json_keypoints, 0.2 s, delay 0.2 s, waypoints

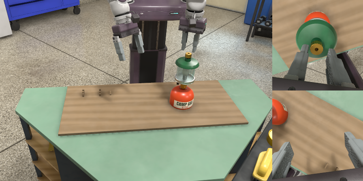R 486 -181 278, 29 23 -93, 62 -78 0, 94. L 480 54 296, -1 0 -100, -53 -85 0, 34. Base. Camera 1385 -281 711, -82 11 -56, 12 99 3
{"right": {"points": [450.6, -208.6, 389.7, 450.2, -136.6, 278.0, 521.3, -225.8, 278.5]}, "left": {"points": [481.1, 53.6, 416.0, 465.8, 31.3, 296.1, 494.1, 76.9, 296.0]}, "base": [0.0, 0.0, 0.000]}

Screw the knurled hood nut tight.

{"right": {"points": [451.2, -209.0, 389.5, 450.2, -136.9, 277.9, 521.7, -225.7, 278.2]}, "left": {"points": [482.1, 54.9, 393.9, 467.5, 32.2, 273.9, 495.8, 77.9, 273.9]}, "base": [0.7, -0.5, -0.001]}
